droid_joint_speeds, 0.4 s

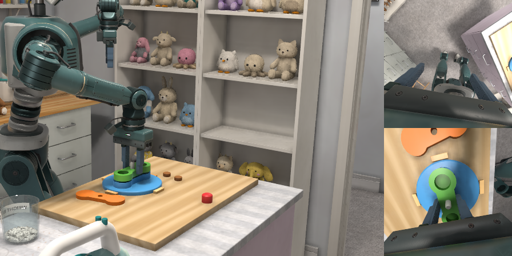R joints 72 91 -93 123 -102 72 -15, 305 -396 73, -1 0 -100, -75 66 1, 38. L joints 107 40 -73 133 -61 100 -82, 263 118 316, 0 0 -100, 0 -100 0, 110. Torso joints 459. Base. Camera 166 -1948 585, 19 95 -24, 98 -19 3

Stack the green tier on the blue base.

[-0.02, -0.01, -0.01, -0.02, -0.02, -0.03, 0.00, 0.71, 0.00, 0.00, 0.00, 0.00, 0.00, 0.00, 0.00, 0.00, 0.000, 0.000, 0.000, 0.000]
